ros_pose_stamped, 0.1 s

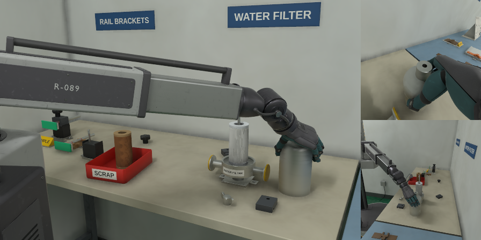R 482 -691 918, 50 6 -86, 12 -99 0, 85, tips 15 -3 123, 21 99 120, 4 94 123, -12 93 120, -28 93 103. Camera -539 -494 1286, 96 13 -26, 12 -99 -3
pose: {position: {x: 0.4818, y: -0.6915, z: 0.9182}, orientation: {x: -0.964, y: -0.056, z: -0.260, w: 0.017}}
gripper: {position: 0.0850}
thumb: {thumb_x: 0.0154, thumb_y: -0.0035, thumb_z: 0.1226}
index: {index_x: 0.0211, index_y: 0.0990, index_z: 0.1204}
middle: {middle_x: 0.0039, middle_y: 0.0940, middle_z: 0.1229}
ring: {ring_x: -0.0125, ring_y: 0.0935, ring_z: 0.1197}
little: {little_x: -0.0284, little_y: 0.0933, little_z: 0.1026}

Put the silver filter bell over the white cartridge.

pose: {position: {x: 0.4825, y: -0.6911, z: 0.9197}, orientation: {x: -0.964, y: -0.057, z: -0.260, w: 0.016}}
gripper: {position: 0.0703}
thumb: {thumb_x: 0.0175, thumb_y: 0.0407, thumb_z: 0.1177}
index: {index_x: 0.0202, index_y: 0.0728, index_z: 0.1232}
middle: {middle_x: 0.0041, middle_y: 0.0806, middle_z: 0.1220}
ring: {ring_x: -0.0125, ring_y: 0.0922, ring_z: 0.1196}
little: {little_x: -0.0283, little_y: 0.0923, little_z: 0.1032}
